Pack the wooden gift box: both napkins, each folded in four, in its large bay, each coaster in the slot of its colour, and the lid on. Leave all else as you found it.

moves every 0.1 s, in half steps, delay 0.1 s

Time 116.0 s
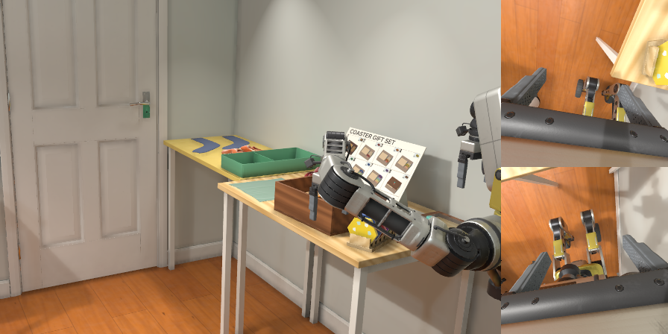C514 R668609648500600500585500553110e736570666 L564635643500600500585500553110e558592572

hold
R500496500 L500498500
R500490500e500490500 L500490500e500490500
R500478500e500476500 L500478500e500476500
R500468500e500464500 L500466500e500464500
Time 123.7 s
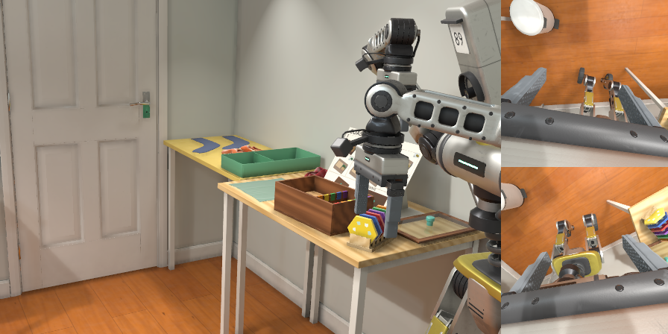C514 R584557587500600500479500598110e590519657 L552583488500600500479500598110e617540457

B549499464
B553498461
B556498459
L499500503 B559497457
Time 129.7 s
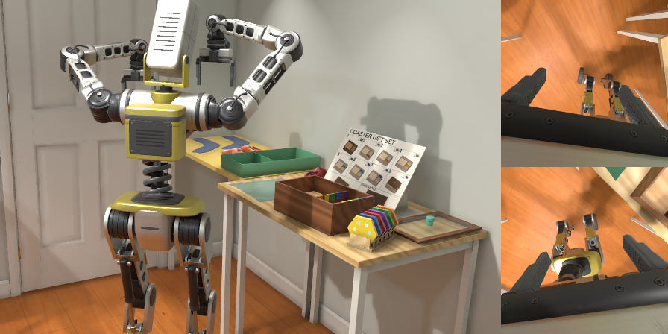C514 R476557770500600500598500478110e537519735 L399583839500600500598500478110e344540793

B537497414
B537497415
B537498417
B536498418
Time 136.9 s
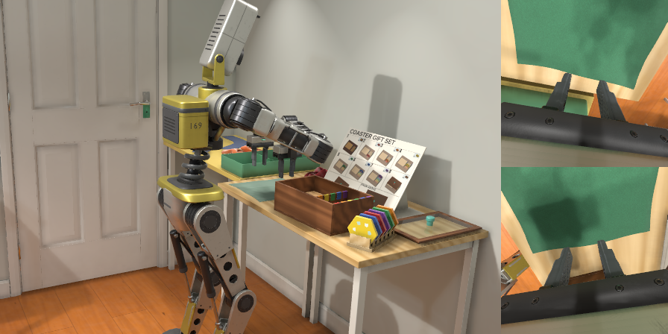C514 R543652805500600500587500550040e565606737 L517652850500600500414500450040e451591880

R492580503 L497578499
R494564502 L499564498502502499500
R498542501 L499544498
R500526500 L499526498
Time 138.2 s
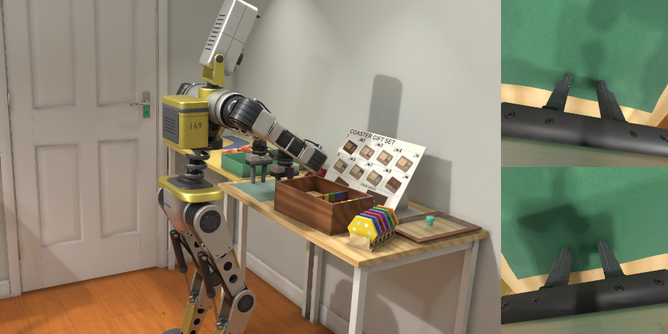C514 R541671805500600500587500550040e560614736 L516670849500600501413500451040e452599877

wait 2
R500508500500502500500
hold
R499506498500500500492 L498508501500500500492
R497506499 L498506501
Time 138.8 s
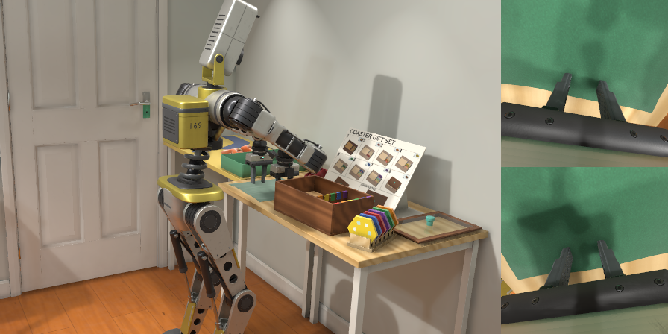C514 R541671805500600500587500549040e560614736 L516670849500600501413500451040e452599877

R497506499500500500490 L497506499500500500490
R497506499 L497506499500500500495
R497506497500500500492 L496506499498500501496
L496508499
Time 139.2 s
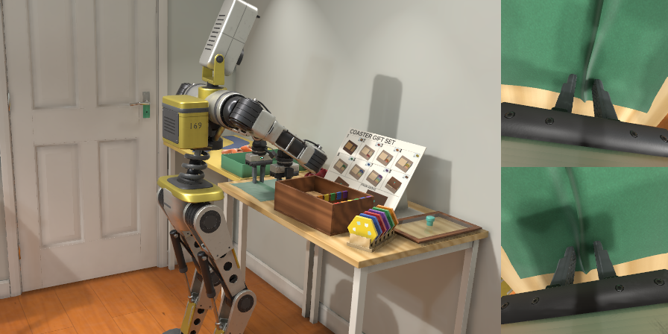C514 R541670805500600500587500549028e560614736 L516670849500600501413500451027e452599877

R497508497500500500495 L496508499500500500490
L495506498
R497508499498500501494 L495506498501500502497
R497508497 L495508498
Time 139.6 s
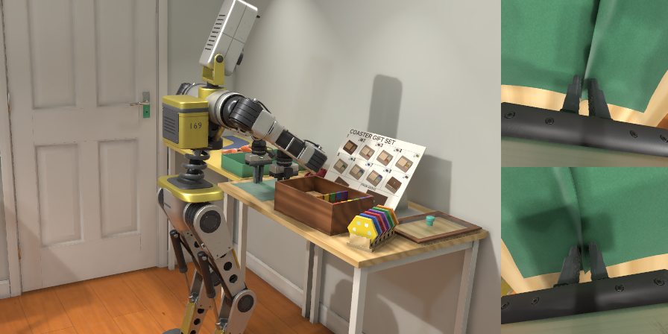C514 R540670805500600501587500549015e560614735 L516670849501600500413501451013e451599877

R497506497500500500495 L496508499500500500495
L493508498498500501495
R499508496
R497508497 L494506500
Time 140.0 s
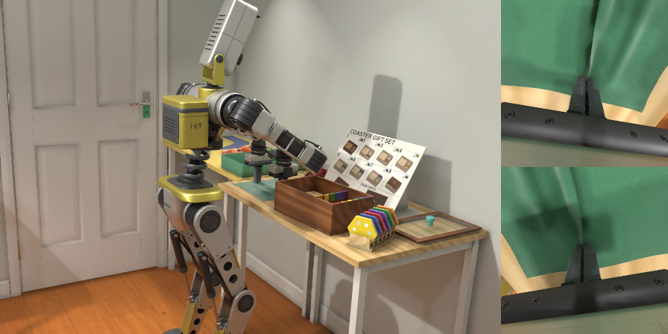C514 R540670805500600501587499549002e560615735 L515670849501600500413500451002e451599877

L493506498
R496508495
L496508499
hold
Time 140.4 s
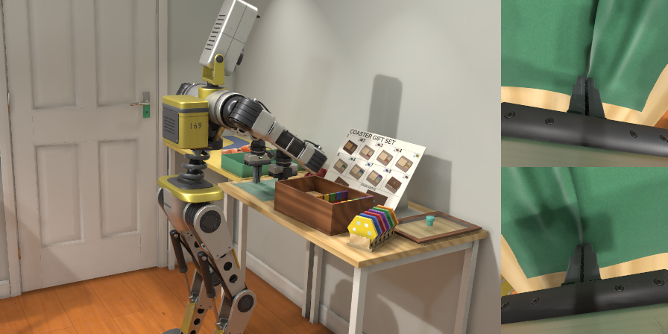C514 R539670805500600501587499549002e560615735 L515670848500600500413500451002e451599877

hold
R499490498 L496492499
R497470497 L493472498
R489438493 L487438492
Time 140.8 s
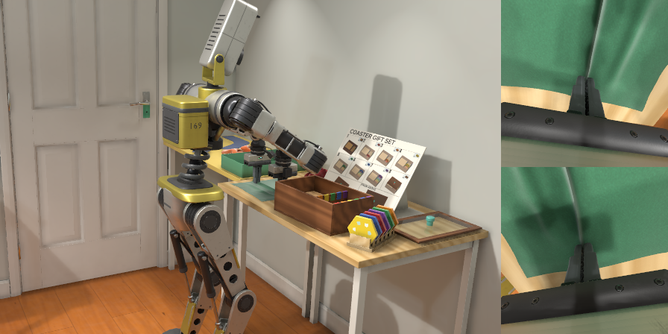C514 R539670804500600500587500549002e560615735 L514670848500600500413500451002e450599878

R478414484 L477412483500498500500
R472400480500498500500e523456507 L469400479
R467398478e532428514 L466398476
R467398478498498501500e536406517 L466398476501498502500
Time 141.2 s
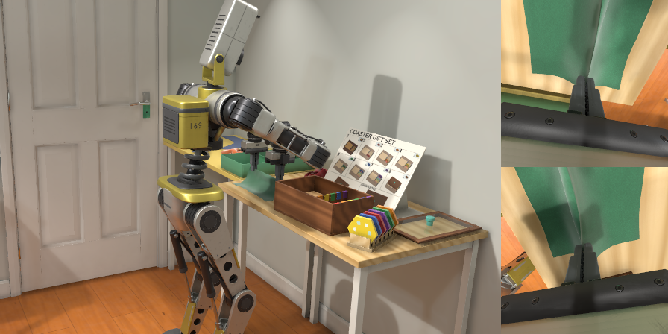C514 R535653802500600501587500550002e564609736 L510653845500600500413500450002e447592880

R472408480498498501500e529402517 L469408479
R491454493e520428508 L489454493
R515506507e508470499 L515506507
R537542521 L537544521
